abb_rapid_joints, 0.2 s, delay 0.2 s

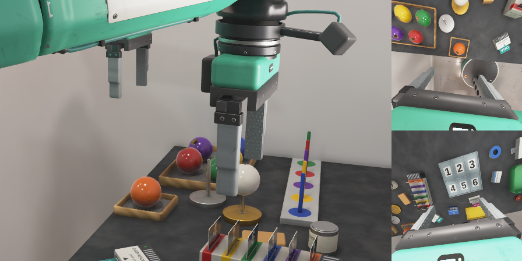R joints 104 10 -89 68 -78 98 -121, 662 7 268, 0 0 -100, 0 -100 0, 110. L joints -59 87 85 132 107 -110 42, 343 436 244, 0 0 -100, 0 -100 0, 110. Torso joints 564. Camera 794 -594 480, -28 92 -28, 95 30 4
T_ROB_R: MoveAbsJ [104.1,10.0,-88.9,68.4,-78.3,98.2,-120.6], vmax, fine, tool0;
T_ROB_R: g_MoveTo 110.0;
T_ROB_L: MoveAbsJ [-58.8,86.8,84.7,132.0,106.6,-110.0,41.8], vmax, fine, tool0;
T_ROB_L: g_MoveTo 110.0;
Set_torso [564.2];

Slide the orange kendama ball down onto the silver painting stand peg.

T_ROB_R: MoveAbsJ [104.1,10.0,-88.9,68.4,-78.3,98.3,-120.6], vmax, fine, tool0;
T_ROB_L: MoveAbsJ [-59.6,87.9,83.4,131.6,105.5,-108.7,41.1], vmax, fine, tool0;
T_ROB_L: g_MoveTo 104.0;
